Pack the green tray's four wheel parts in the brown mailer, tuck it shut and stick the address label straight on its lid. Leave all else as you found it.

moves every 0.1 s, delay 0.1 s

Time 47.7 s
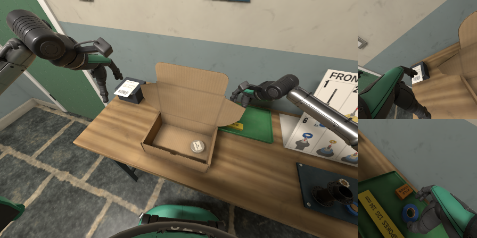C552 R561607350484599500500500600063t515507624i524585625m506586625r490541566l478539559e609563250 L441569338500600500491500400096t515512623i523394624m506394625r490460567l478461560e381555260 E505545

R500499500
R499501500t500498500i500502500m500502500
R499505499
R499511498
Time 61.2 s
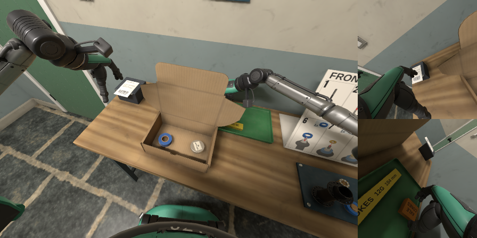C552 R546614364510595529406500534057t515511624i524583626m506583625r490540566l479539560e598556269 L441569338500600500491500400096t515512623i523394624m506394625r490460567l478461560e381555260 E505545

R500508500t500499500r500500501l500499500
Ri500501500l500500501
hold
hold
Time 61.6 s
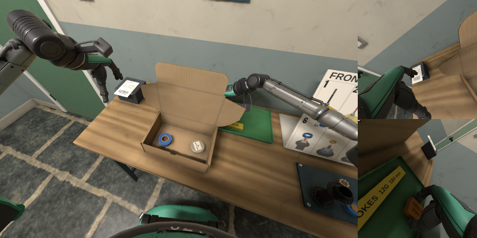C552 R546617364510595529406500534055t515512625i524582626m506582625r490540566l479539560e597557269 L441569338500600500491500400096t515512623i523394624m506394625r490460567l478461560e381555260 E505545

Rt500506500i500494500m500494500
Rt500511500i500489500m500489500
Rt500512500i500488500m500488500
Rt500511500i500489500m500489500
Rt500504499i499499499m500499499r500500499l500500499
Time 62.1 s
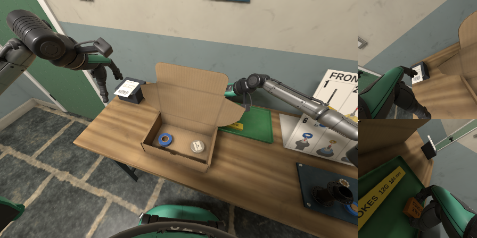C552 R546617364510595529406500534040t515518625i524573626m506573626r490540566l479539560e597557269 L441569338500600500491500400096t515512623i523394624m506394625r490460567l478461560e381555260 E505545

Rt501511498i499498499m500498498r500500497l500500497
Rt501516496i499496498m499496497l501500497
Rt501514497i499494499m499494498r500500497
R500495499t501515497i499490498m500491498r500500497l501501497
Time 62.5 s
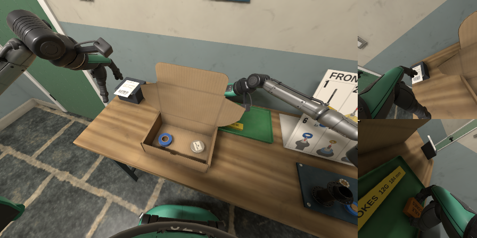C552 R546617364510595529406500534039t515520624i524574625m506574625r490540564l479539557e597557268 L441569338500600500491500400096t515512623i523394624m506394625r490460567l478461560e381555260 E505545

R500486499r500500497
R499476499r500500497l500500498
R497470498r500500497l500500498e507486501
R495463496e509483500
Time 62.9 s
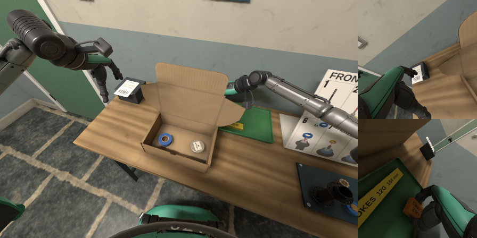C552 R546611363510595529406500534039t515520624i524573625m507573625r490540560l479540554e599554268 L441569338500600500491500400096t515512623i523394624m506394625r490460567l478461560e381555260 E505545

R492457493499500501500r500501498l500501498e509483500
R490452490e508483499
R487449488499500501500e507483499
R486447486499500502500r500501499l500501499e506482500
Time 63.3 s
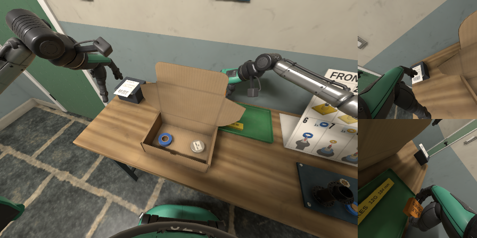C552 R542593360510595529406500534039t515520624i524573625m507573625r490541558l479541552e603547268 L441569338500600500491500400096t515512623i523394624m506394625r490460567l478461560e381555260 E505545

R485447485498500502500e504482502
R485446486e503481503
R485447486499500501500r499501499e501481504
R485447485498500502500
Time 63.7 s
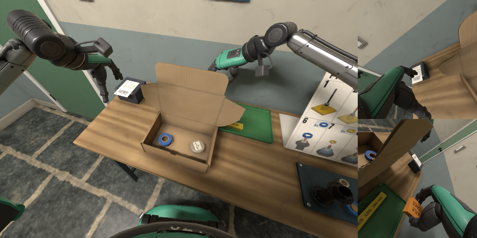C552 R536571354508596527406498535039t515520624i524573625m507573625r490541557l478542551e604539269 L441569338500600500491500400096t515512623i523394624m506394625r490460567l478461560e381555260 E505545

R485446485
R485448484499500501500
R484450483499500501500
R483455479
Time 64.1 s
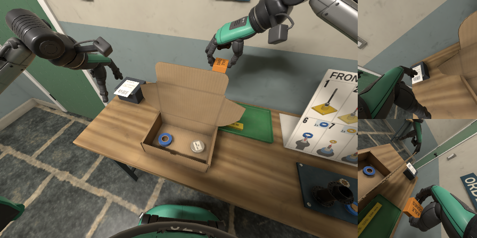C552 R530550348507596526406497535039t515520624i524573625m507573625r490542556l478542551e603532271 L441568338500600500491500400096t515512623i523394624m506394625r490460567l478461560e381555260 E505545

R482461474499501500500e498480502
R480470467500502498500
R479478461501502497500
R477486455502502496500
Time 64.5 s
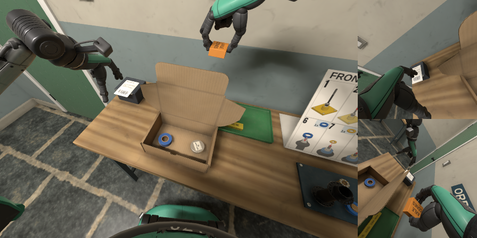C552 R523536336509596526407499537039t515520624i524573625m507573625r490542556l478542551e602525272 L441569338500600500491500400096t515512623i523394624m506394625r490460567l478461560e381555260 E505545

R476491452502502495500
R476498453502502495500
R478506458501503496500
R480516467500504497500e495494504
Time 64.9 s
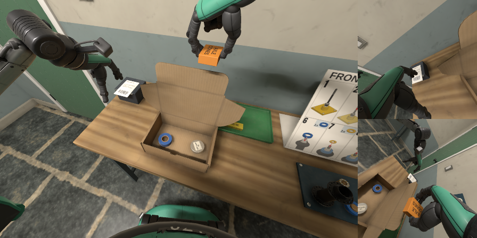C552 R514534318516594529408503540039t515520624i524573625m507573625r490542556l478542551e601521272 L441569338500600500491500400096t515512623i523394624m506394625r490460567l478461560e381555260 E505545

R483526476500505498500
R485536486500506499500
R487545494500507501500
R489551500500508502500
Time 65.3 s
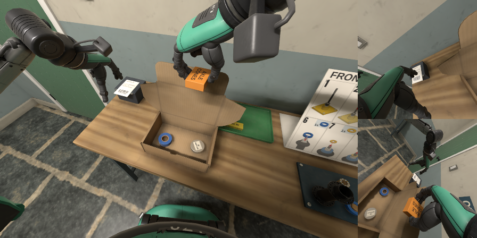C552 R507545309521594528412505547039t515520624i524573625m507573625r490542556l478542551e599523274 L441568338500600500491500400096t515512623i523394624m506394625r490460567l478461560e381555260 E505545

R490554502500508502500
R490555503500508502500e495522504
R490556503500508502500
R491553503500508502500
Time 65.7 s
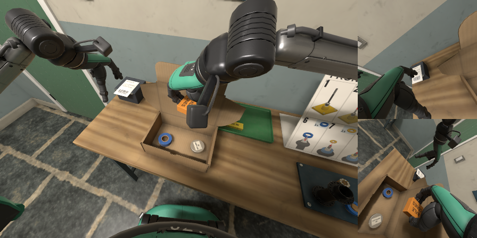C552 R503568311521594525418503557039t515520624i524573625m507573625r490542556l478542551e597533276 L441568338500600500491500400096t515512623i523394624m506394625r490460567l478461560e381555260 E505545

R492549502500507502500
R493542503500506501500
R494536502500506501500
R495525501
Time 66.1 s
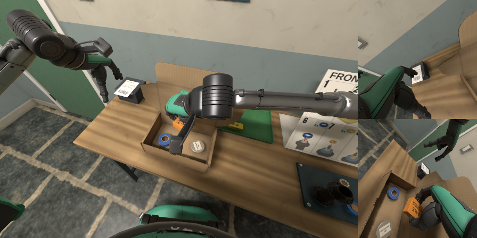C552 R500587312521595523424501565039t515520624i524573625m507573625r490542556l478542551e593543277 L441569338500600500491500400096t515512623i523394624m506394625r490460567l478461560e381555260 E505545

R497512500e497504501
hold
hold
hold
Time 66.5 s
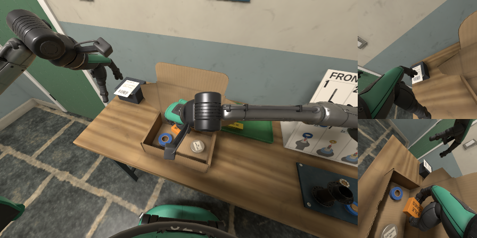C552 R499592312521595523426500567039t515520624i524573625m507573625r490542556l478542551e592544278 L441569338500600500491500400096t515512623i523394624m506394625r490460567l478461560e381555260 E505545

R501508500
R501518500
R501528500t500515497i500492499r500501499
R500533500
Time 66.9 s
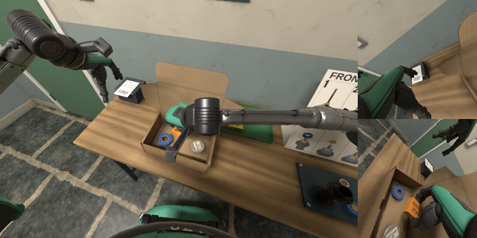C552 R499598312521595523426500567039t515520624i524573625m507573625r490542556l478542551e592547277 L441569338500600500491500400096t515512623i523394624m506394625r490460567l478461560e381555260 E505545

R500536500
R500535499e498514496
R500531499e498511497
R500525499e498509497
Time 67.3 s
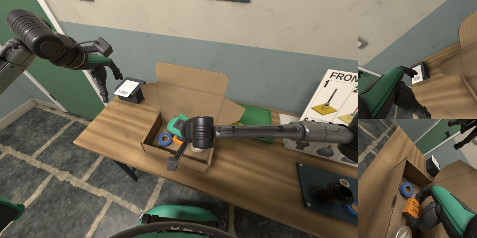C552 R499612312521595523426500567039t515520624i524573626m507574625r490543556l478542551e591553275 L441569338500600500491500400096t515512623i523394624m506394625r490460567l478461560e381555260 E505545

R500517499
R501510500
hold
R500501500
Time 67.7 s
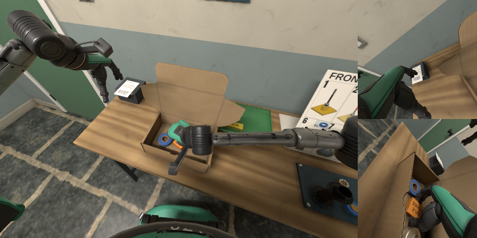C552 R499617312520595523426500567039t515519624i524573626m507573625r490543556l478542551e591556275 L441569338500600500491500400096t515512623i523394624m506394625r490460567l478461560e381555261 E505545

hold
Rt502515497
Rt502512498i499494499m499494498
Rt500504500i500498500m500498500
R501499500t499500500i500501500m500501500
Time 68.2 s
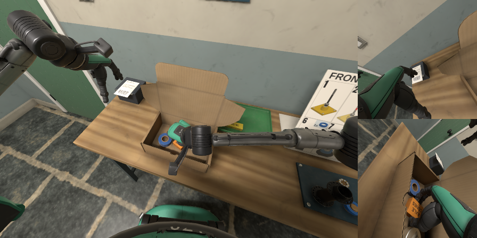C552 R499617312520595523426500567040t515518625i524573626m506573625r490543556l478542551e591556274 L441569338500600500491500400096t515512623i523394624m506394625r490460567l478461560e381555261 E505545

R501498500t500499500i500502500m500502500
R500496500t500499500i500502500m500502500
R500488500t500498500i500502500m500502500
R500479500t500495500i500506500m500505500r500499501l500499501
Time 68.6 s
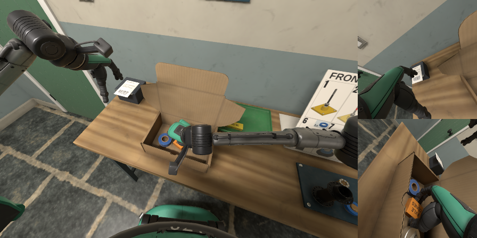C552 R499615312521595523426500567044t515517625i524576626m507576626r490543556l478542551e591555275 L441569338500600500491500400096t515512623i523394624m506394625r490460567l478461560e381555260 E505545

R502470500500499499500t500496500r500499502l500500503
R504464499500497499500t500498500r500498506l500499504
R508458498500495498500i500501500r500499504l501497504e511475502
R513455496500493497500l501498504e515471499
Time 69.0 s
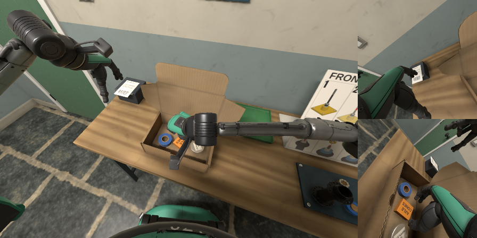C552 R501601312521595524423501564053t515513625i524581626m507580626r490541561l478540555e594548275 L441569338500600500491500400096t515512623i523394624m506394625r490460567l478461560e381555260 E505545

R519455494500490495500r500500502l501499504e520469493
R525456493499487494500
R529458491499485493500r500500502
R532460490499483492500r500500502
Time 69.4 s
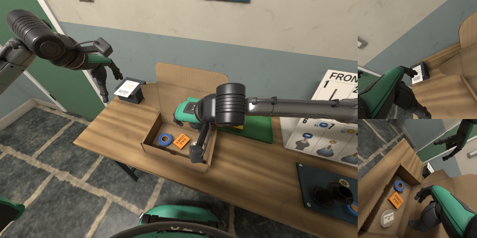C552 R510584309524593527414508550053t515513625i524581626m507580626r490541563l479539559e603536270 L441569338500600500491500400096t515512623i523394624m506394625r490460567l478461560e381555260 E505545

R533460491499483492500r500500502
R533460491499483492500r500500502
R533460490499483491500
R534460490499482491500
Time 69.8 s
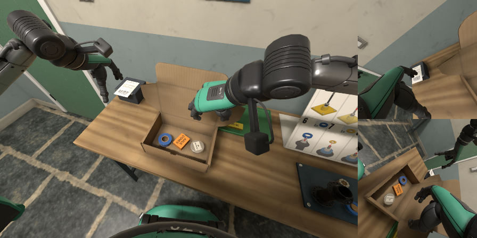C552 R523568305528590533406519528053t515513625i524581626m507580626r490541565l479539559e613527259 L441569338500600500491500400096t515512623i523394624m506394625r490460567l478461560e381555260 E505545

R534460490498482492500
R534461491498483492500
R532465495499483492500
R531472500499483493500
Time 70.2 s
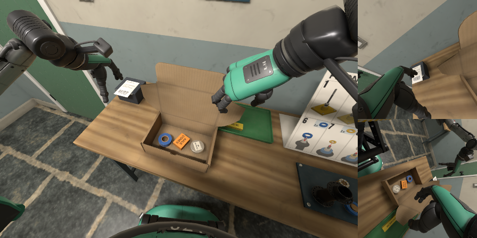C552 R537552301529587539405530503053t515513625i524581626m507580626r490541565l479539559e618523249 L441569338500600500491500400096t515512623i523394624m506394625r490460567l478461560e381555260 E505545

R529483509498482494500
R527493517498482495500
R524505528497483496500e499503504
R521515536497483498500e496505510
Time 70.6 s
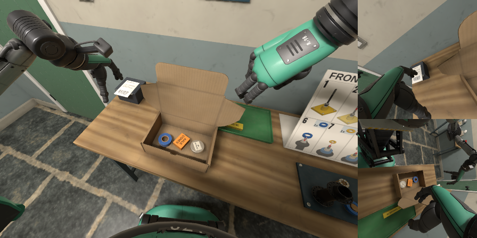C552 R548549307525587543409536479053t515513625i524581626m507580626r490541565l479539559e619523247 L441569338500600501491500400096t515512623i523394624m506394625r490460567l478461560e381555261 E505545

R519523542497483499500e493507516
R518527544497482499500e490509521
R517528545498482499500e488509523
R516528544498482500500e484509527
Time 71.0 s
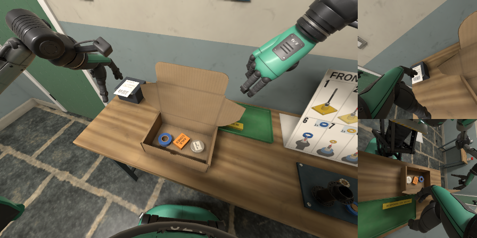C552 R555558324514589543418535455053t515513625i524581626m507580626r490541565l479539559e615526255 L441568338500600501491500400096t515512623i523394624m506394625r490460567l478461560e381555260 E505545

R512529539496483500500e482509527
R507530532495483500500
R501531524494483500500
R496533517493484501500
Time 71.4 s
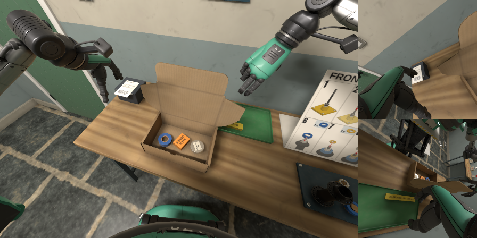C552 R558571338503593538431529434053t515513625i524581626m507580626r490541565l479539559e607530266 L441569338500600501491500400096t515512623i523394624m506394625r490460567l478461560e381555260 E505545

R490534508491485501500
R485534501489485501500
R482535497489485500500
R481535496489485500500e471512521
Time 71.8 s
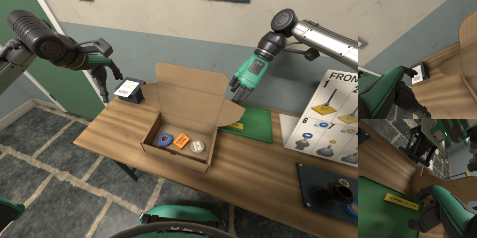C552 R552585339494597523447517417053t515513625i524581626m507580626r490541565l479539559e597536276 L441569338500600500491500400096t515512623i523394624m506394625r490460567l478461560e381555260 E505545

R482536497489486501500e470512519
R484535497490488501500e470513517
R487533497492490500500
R490529498495492500500
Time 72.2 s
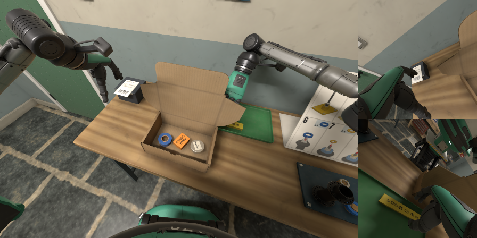C552 R545599338490599507463503407053t515513625i524581626m507580626r490541565l479539559e585541283 L441568338500600500491500400096t515512623i523394624m506394625r490460567l478461560e381555260 E505545

R494526498497495500500
R497520499498498500500
R499512499
hold
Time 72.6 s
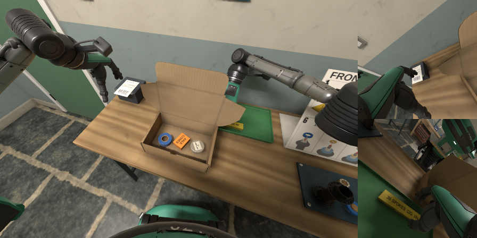C552 R543607337490599503467500406053t515513625i524581626m507580626r490541565l479539559e580545284 L441568338500600500491500400096t515512623i523394624m506394625r490460567l478461560e381555260 E505545

hold
hold
R500502500t500505500i499495500m500495500
R501505501
R501509501t500505500i500494500m500495500
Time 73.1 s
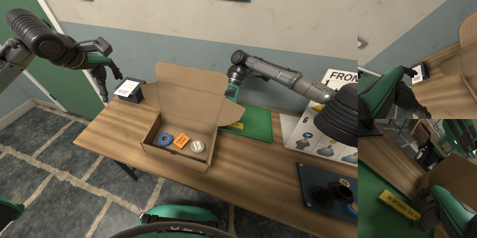C552 R544608337490599504467500406047t515515625i524578626m507578626r490541565l479539559e579546284 L441568338500600500491500400096t515512623i523394624m506394625r490460567l478461560e381555260 E505545

R501512501t500505500i500495500m500496500
R500514500t500503499i500497499m500498499
R500515500t501508499i500495499m500495499r500500499l500500499
R500515500t500501500i500499500m500499500r500500501l500500501
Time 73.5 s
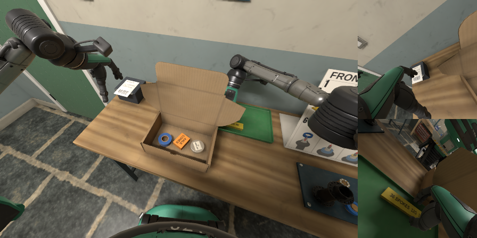C552 R544613337490599503467500406037t515521624i524572625m507573625r490541565l479539559e577548285 L441568338500600500491500400096t515512623i523394624m506394625r490460567l478461560e381555260 E505545

R501513500i500501500l500500501
R501507500
Ri500501500
hold
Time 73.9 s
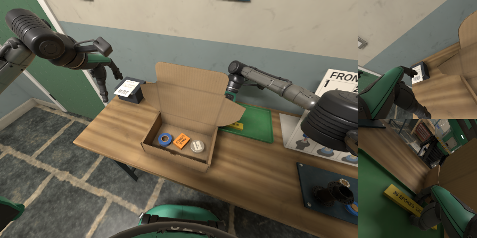C552 R544617338490599503467500406035t515522624i524572625m507572625r490541566l478539560e576550285 L441568338500600500491500400096t515512623i523394624m506394625r490460567l478461560e381555260 E505545

hold
Rt500506500i500496500m500494500
Rt500512500i500490500m500489500
Rt500512500i500489500m500488500
Rt500502499i500497500m500499499
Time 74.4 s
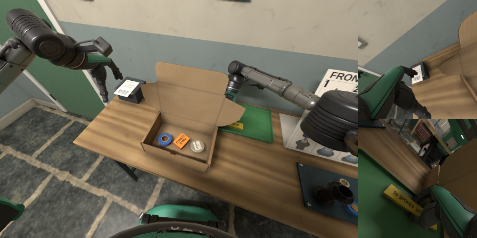C552 R544617338490599503467500406026t515526626i524566626m507566627r490541566l478539560e576550285 L441568338500600500491500400096t515512623i523394624m506394625r490460567l478461560e381555261 E505545

Rt501510497i499500499m499497498r500500499l500500498
Rt502519494i499497498m499494496r500500497l501500497
Rt502522493i499493498m499490496
Ri499492498r500500497l501501497
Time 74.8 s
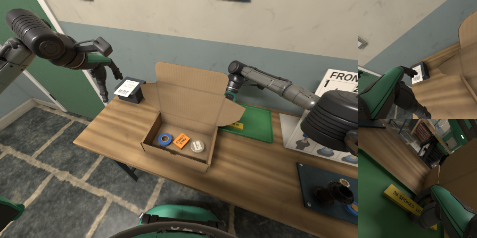C552 R544617338490599503467500406025t515528624i524567625m506567625r490540564l479539557e576550285 L441568338500600500491500400096t515512623i523394624m506394625r490460567l478461560e381555260 E505545

R500495500i499491498m500489496r500500497
R500487500r500500497l501500498
R501477500500501500500r500500497l500500498e510487499
R503470499500504500500
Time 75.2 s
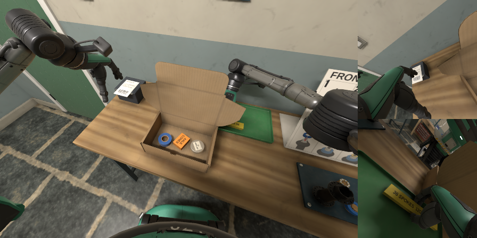C552 R544613337490599503466500406025t515528624i524567625m507567625r490540560l479540555e578547284 L441568338500600500491500400096t515512623i523394624m506394625r490460567l478461560e381555260 E505545

R506464498501507499500r500501497l500500498
R509461497500511499500
R512459496500514498500r500501498l500501498
R515459495500517498500
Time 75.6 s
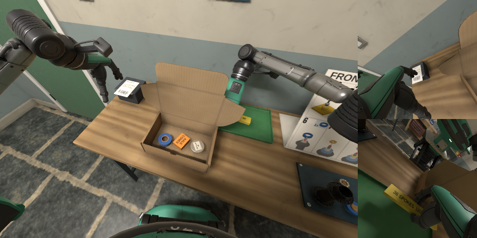C552 R548599336493600505454501411025t515528624i524567625m507567625r490541558l479540552e587542281 L441569338500600500491500400096t515512623i523394624m506394625r490460567l478461560e381555260 E505545

R516460495500519498500r499501498e529483485
R517460495500520498500
R517459494500520498500i499490497r500501499l500501499
R517459494500520498500
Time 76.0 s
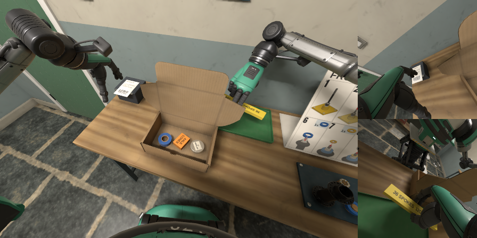C552 R555583334498600507431504427024t515528624i524567625m507567625r490542556l478541551e599535274 L441568338500600500491500400096t515512623i523394624m506394625r490460567l478461560e381555260 E505545

R517459495500520498500
R517460495500520498500
R515461494500520497500e517483482
R512464492500520497500
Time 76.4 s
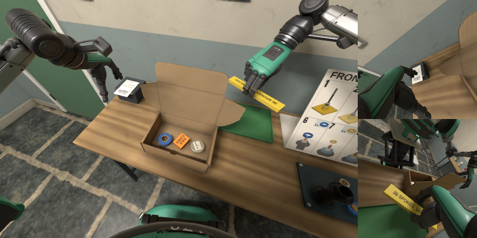C552 R561567332504600508414507450024t515528624i524567625m507567625r490543556l478542551e606530267 L441568338500600500491500400096t515512623i523394624m506394625r490460567l478461560e381555260 E505545

R506469490500520498500
R500474487500520498500
R493480484500520498500
R486485481500520498500
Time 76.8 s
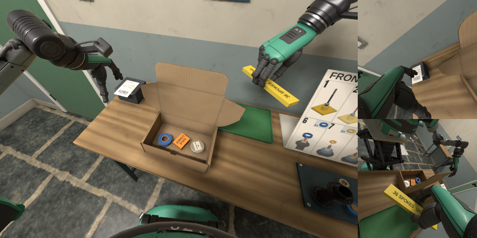C552 R562557327510599506404511476024t515528624i524567625m507567625r490543556l478542551e612526260 L441569338500600500491500400096t515512623i523394624m506394625r490460567l478461560e381555260 E505545

R482489479501520498500
R479491477500520498500
R478492477500520498500
R478492477500520499500e507494486
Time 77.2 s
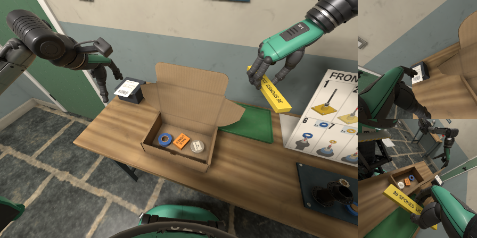C552 R554553318515599504401514504024t515528624i524567625m507567625r490543556l478542551e617525253 L441569338500600500491500400096t515512623i523394624m506394625r490460567l478461560e381555260 E505545

R478492478500520499500e506492487
R478493477500520498500
R478492477500520498500
R478493477500520499500
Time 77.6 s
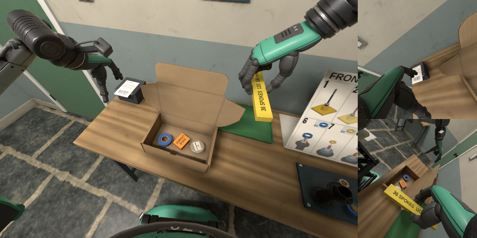C552 R546551309518598501407517532024t515528624i524567625m507567625r490543556l478542551e619522248 L441569338500600500491500400096t515512623i523394624m506394625r490460567l478461560e381555260 E505545

R477492477500520499500
R477492478500520498500
R478493477499520498500
R478493477499520498500
